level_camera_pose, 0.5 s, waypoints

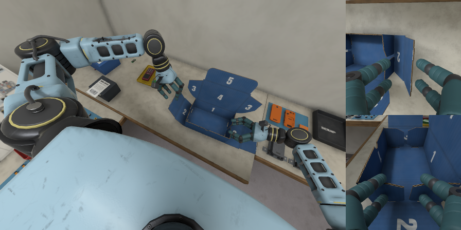R 299 539 203, -81 46 36, 41 0 91, 49, tips 19 -33 131, 19 33 131, -19 33 131, -19 -33 131. L 0 433 331, 28 94 -21, -86 34 37, 37, tips 19 27 131, 19 -27 131, -19 -27 131, -19 27 131. Base. Head 29 63. Camera 600, 0 89 46, 100 0 0
R575635301419546536541500591049t500500500i500500500m500500500r500500500 L500608333528594479414534537037t500500500i500500500m500500500r500500500 B500500500 E500500

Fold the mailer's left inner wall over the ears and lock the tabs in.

R575637301419547536541502591073t498498500i500521499m500497501r500497501 L493609335514597481410521539039t500501500i500498500m500498500
